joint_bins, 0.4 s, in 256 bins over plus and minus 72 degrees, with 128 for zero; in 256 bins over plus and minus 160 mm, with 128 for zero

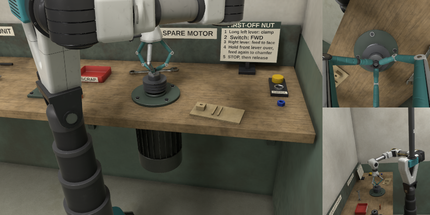R joints 86 8 -95 94 -95 85 -141, 401 128 85, 0 0 -100, 68 73 0, 18, tips 0 -16 167, 13 8 167, -13 7 167. Torso joints 412. Base. Camera -168 -813 598, 46 73 -51, 83 -56 -6

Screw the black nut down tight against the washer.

126 128 131 128 126 130 215 0 128 132 126 123 125 126 133 126 125 128 128 128 128
